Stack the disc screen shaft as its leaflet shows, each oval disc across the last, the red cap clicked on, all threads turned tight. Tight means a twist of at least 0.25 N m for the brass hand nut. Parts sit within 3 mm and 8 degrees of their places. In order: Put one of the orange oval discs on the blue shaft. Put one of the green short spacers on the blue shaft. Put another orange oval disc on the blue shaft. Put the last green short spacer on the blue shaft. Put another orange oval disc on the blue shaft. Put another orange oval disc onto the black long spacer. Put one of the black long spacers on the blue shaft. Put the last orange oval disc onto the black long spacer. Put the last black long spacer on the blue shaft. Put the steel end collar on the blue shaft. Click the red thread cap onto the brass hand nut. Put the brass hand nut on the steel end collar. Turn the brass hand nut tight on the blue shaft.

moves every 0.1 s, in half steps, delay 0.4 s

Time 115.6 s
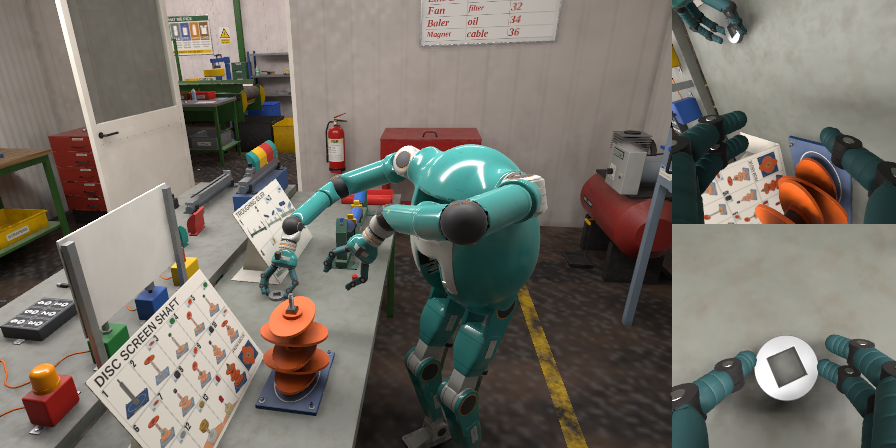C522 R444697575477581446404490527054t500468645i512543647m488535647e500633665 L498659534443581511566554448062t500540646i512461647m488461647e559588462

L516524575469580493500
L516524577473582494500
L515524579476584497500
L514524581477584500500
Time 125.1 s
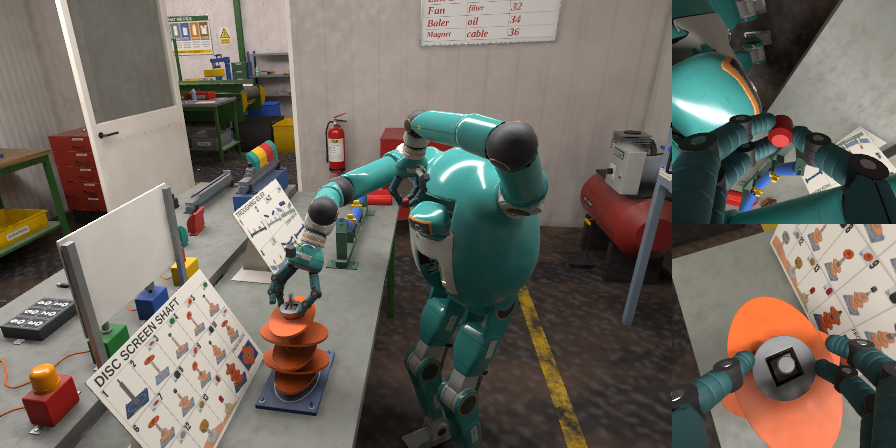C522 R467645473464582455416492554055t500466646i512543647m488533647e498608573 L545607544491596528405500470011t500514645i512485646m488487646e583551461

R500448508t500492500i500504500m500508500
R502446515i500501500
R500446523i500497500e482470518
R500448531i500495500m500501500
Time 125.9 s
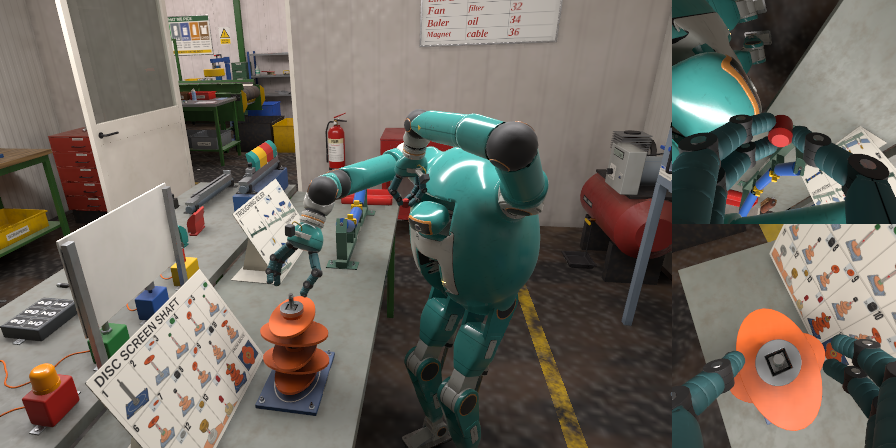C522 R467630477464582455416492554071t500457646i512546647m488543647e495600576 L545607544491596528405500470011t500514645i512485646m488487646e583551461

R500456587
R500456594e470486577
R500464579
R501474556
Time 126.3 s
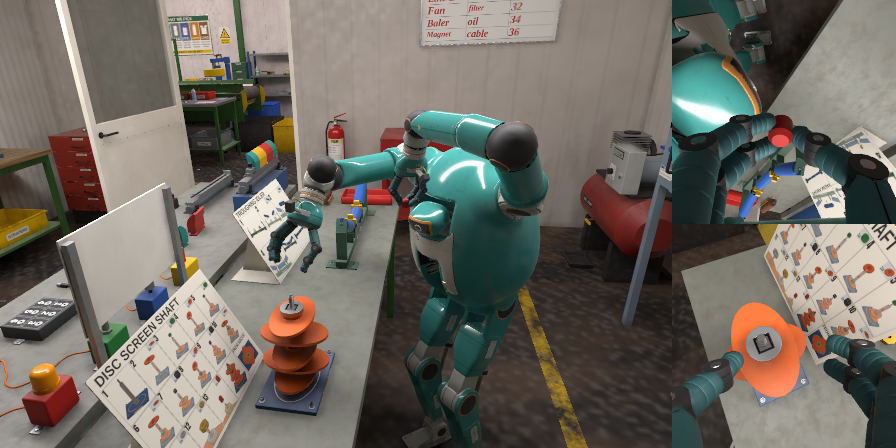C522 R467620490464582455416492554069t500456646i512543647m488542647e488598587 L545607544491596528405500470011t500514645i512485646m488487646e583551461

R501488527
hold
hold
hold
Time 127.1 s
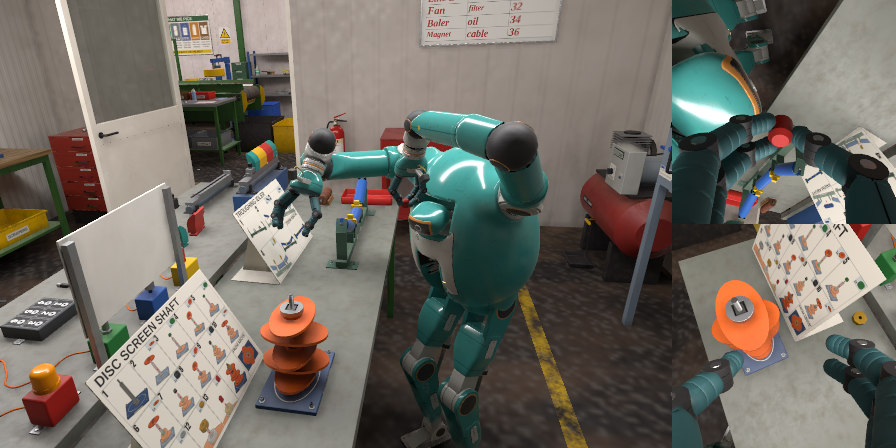C522 R468610510464582455416493554069t500456646i512543647m488542647e483596602 L545607544491596528405500470011t500514645i512485646m488487646e583551461

B533518501
B542523501
B549526501
B553528501
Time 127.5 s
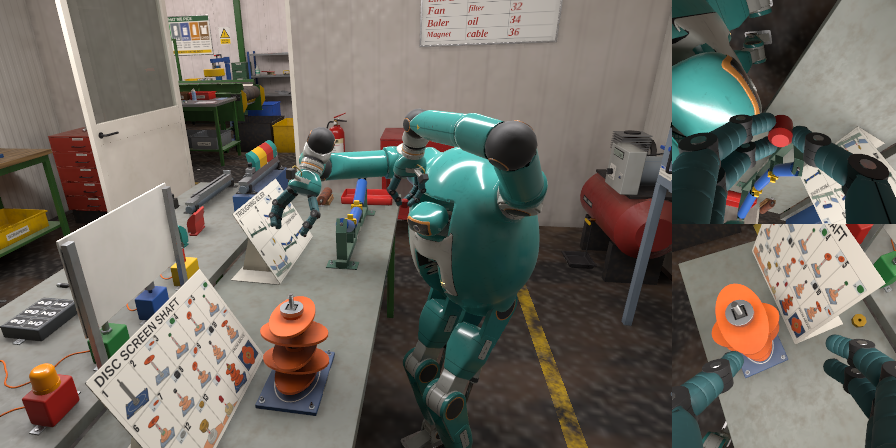C522 R465610505464582455416493554069t500456646i512543647m488542647e480596597 L542607540491596528405499470011t500514645i512485646m488487646e579551456

B555529501
B558531501
B557531501
B555529500
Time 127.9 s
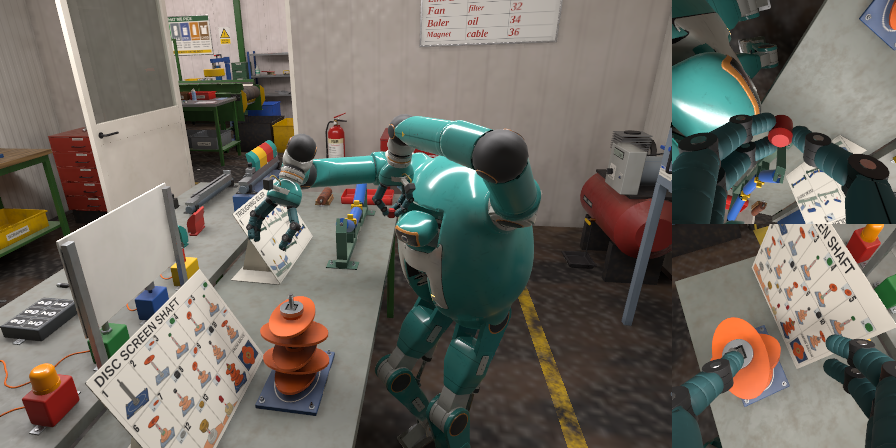C522 R452610485464582455416493554069t500456646i512543647m488542647e467596577 L529607520491596528405500470011t500514645i512485646m488487646e567551436

B551527500
B545524501
B538520501
B530516501
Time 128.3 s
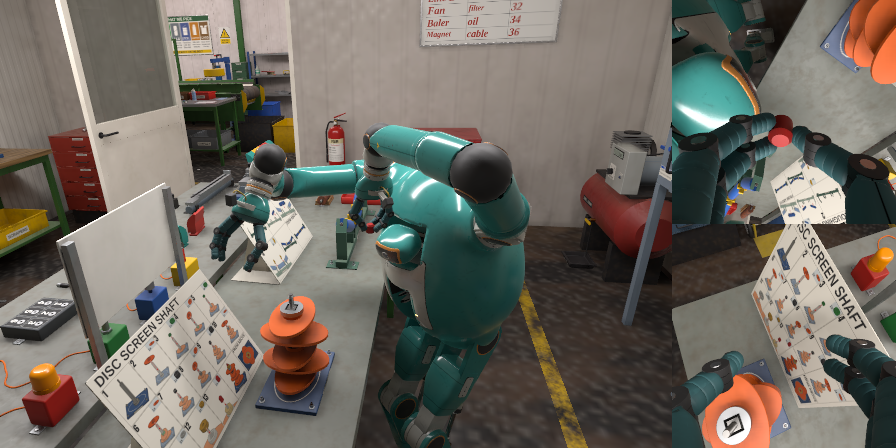C522 R436611460464582455416493554069t500456646i512543647m488542647e451596553 L513607495491596528405500470011t500514645i512485646m488487646e551551412

B521511500
B511506500
hold
hold
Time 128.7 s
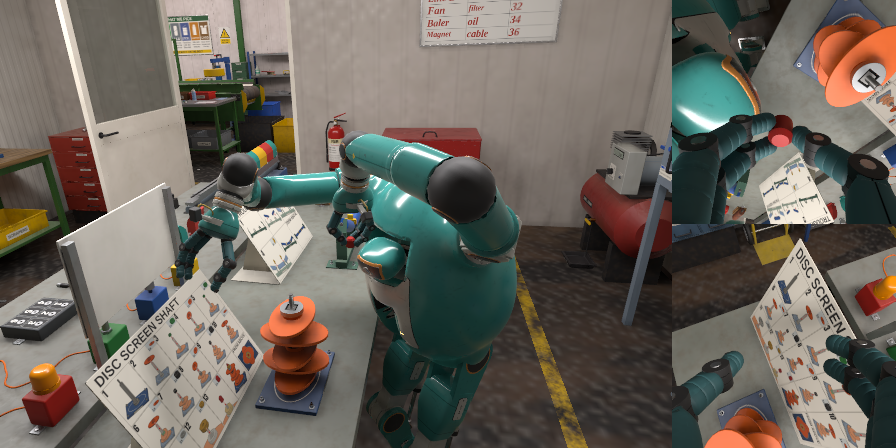C522 R425611443465582455416493554069t500456646i512543647m488542647e440596536 L502607479491595528405500469011t500514645i512485646m488487646e541551396

hold
R498502499
hold
hold
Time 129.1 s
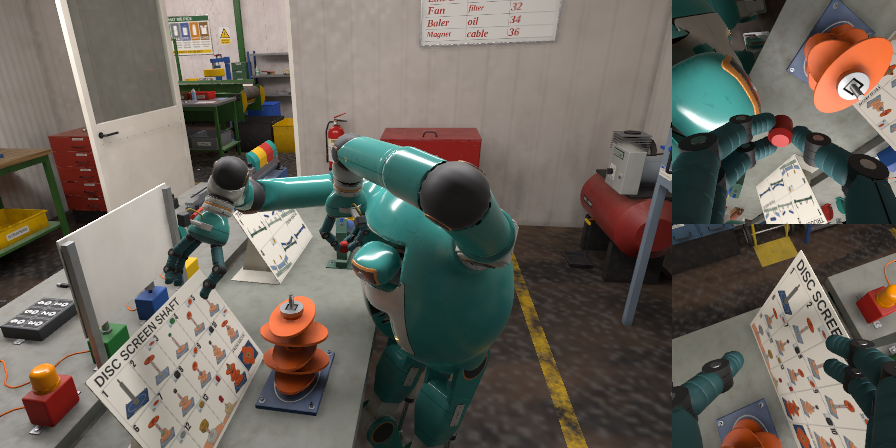C522 R424610442464582455416493554069t500456646i512543647m488542647e438596534 L501607477491596528405500470011t500514645i512485646m488487646e539551393

hold
hold
hold
hold
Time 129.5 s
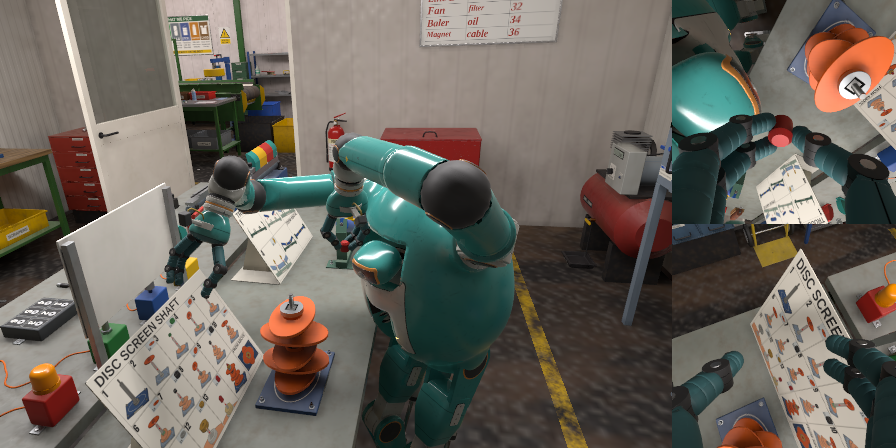C522 R423611441464582455416493554069t500456646i512543647m488542647e438596534 L500607477491596528405500469011t500514645i512485646m488487646e539551394

R504500524t500505500i500495500m500496500
R510500553
R513500580i500495500m500496500 Li500513495
R511502599t500504499i500496499m500496499
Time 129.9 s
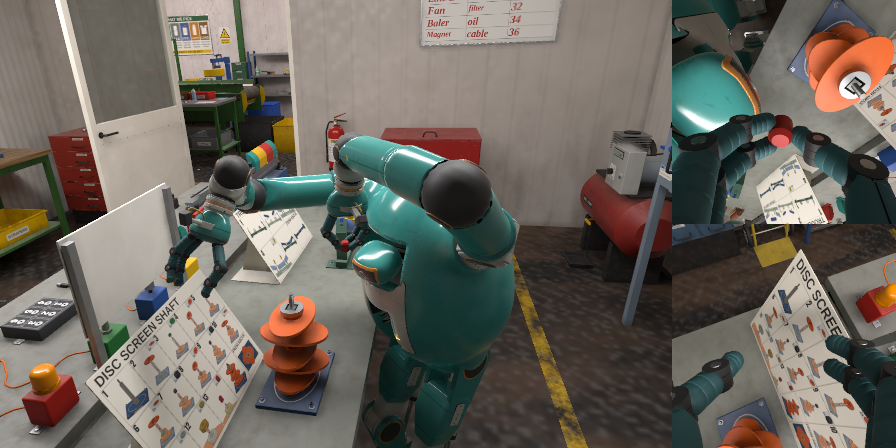C522 R423610442464582455416493554069t500456646i512543647m488542647e438596534 L500607477491596528405500470011t500514645i512485646m488487646e539551393

R505504607502498501500t500500499i500500499m500499499
R496506609504496501500t500500499i500499500
R486506608510492501500t500499500e507500602
R474508605514488502500e512492597
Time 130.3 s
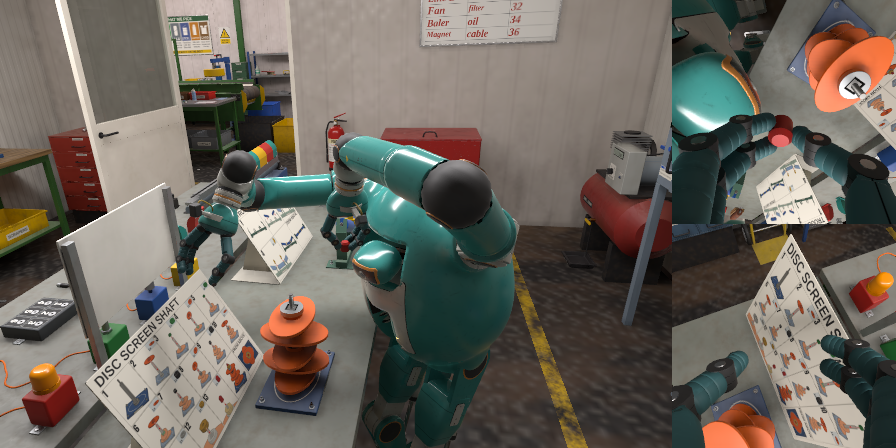C522 R426610458464582455416493554060t500461646i512538647m488538647e435599548 L500607477491596528405500469011t500514645i512485646m488487646e539551393

R461508599516486502500
R452512597520484504500
R444512588520482504500
R441520575518482501500
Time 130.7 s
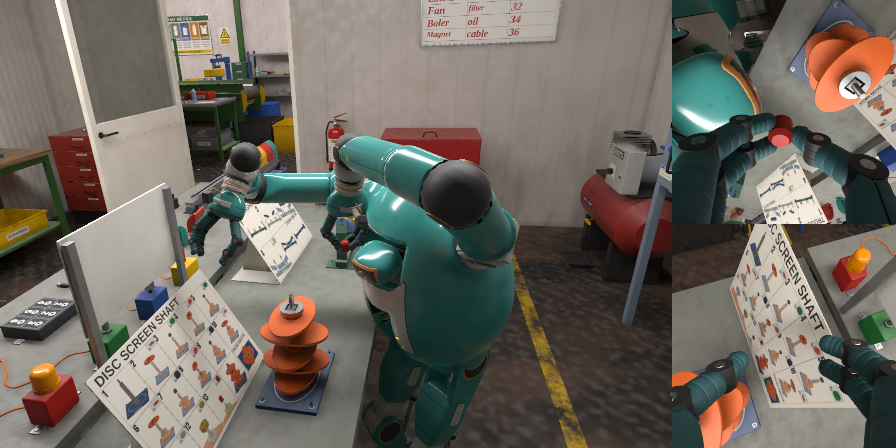C522 R423612481465584458413488548059t500461645i512537647m488538646e437600570 L500607477491596528405500470011t500514645i512485646m488487646e539551393

R445530563518482501500
R448538552518482501500
R453550543517484499500
R455562535518484497500
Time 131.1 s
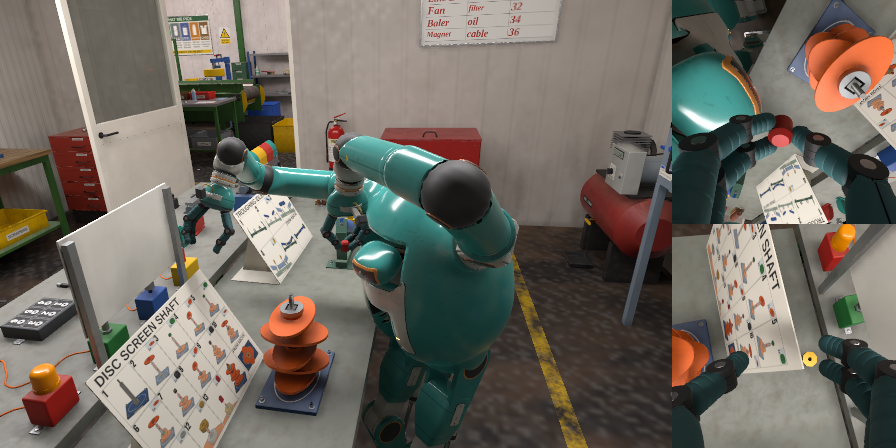C522 R411615501469588465408481534059t500461645i512537647m488538646e441599586 L501607477491596528405500470011t500514645i512485646m488487646e539551393

R457574525520480495500
R460584516520478495500
R462594508521478493500
R466602503519478491500
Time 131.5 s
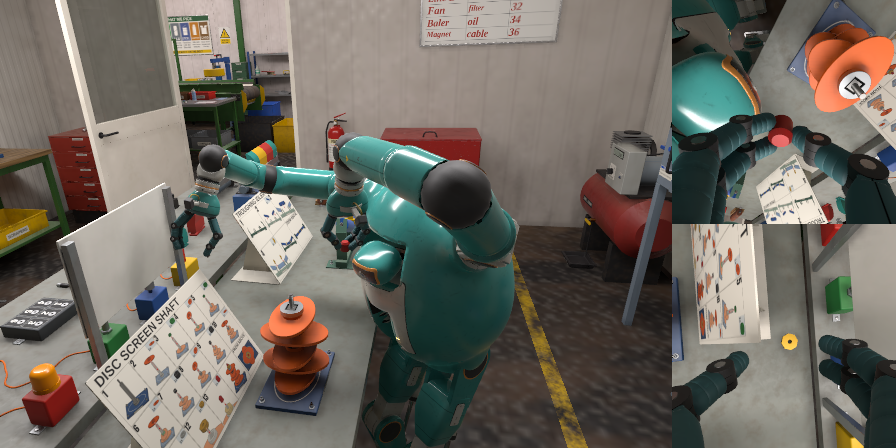C522 R401626511474593473404479519059t500461645i512537647m488538646e443602590 L500607477491596528405500469011t500514645i512485646m488487646e539551393

R467606499520478489500
R468608495520476487500
R471608492516478488500
R471608494514480487500
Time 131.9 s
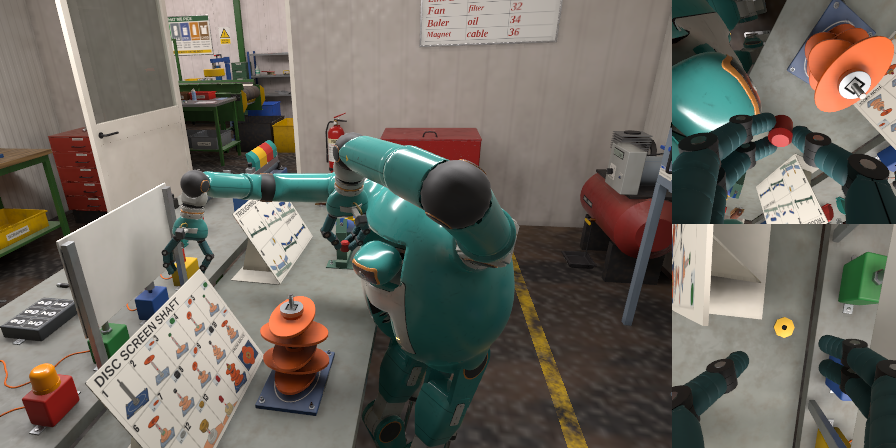C522 R393647514484597484401483499059t500461645i512537647m488538646e441609584 L500607477491596528405500469011t500514645i512485646m488487646e539551393

R476602495513482489500
R483588495510486493500
R490570497
R496548499502498501500e504512487
